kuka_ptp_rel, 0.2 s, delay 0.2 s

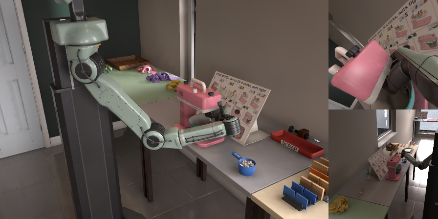R joints -57 34 71 81 -102 5, 157 564 943, -94 -23 -24, -23 97 -2, 0, tips 24 45 129, 26 63 131, 8 54 77, -14 51 68. Torso joints 534. Base. Camera 1275 -300 1549, -81 44 -39, 49 87 -3

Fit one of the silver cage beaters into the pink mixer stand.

PTP_REL {A1 -0.06, A2 0.10, A3 -1.23, A4 1.57, A5 -0.04, A6 0.86}
GRIP(0.3)
